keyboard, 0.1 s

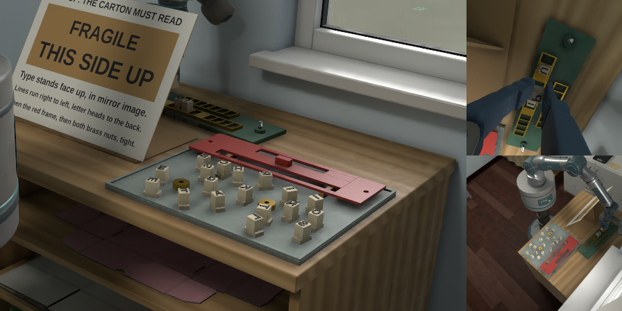R -110 493 1679, 1 100 0, 59 0 81, 19. Base. Camera 576, 2 37 93, 100 -6 0

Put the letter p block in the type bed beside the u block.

> a11 f3 w10 e1 x5
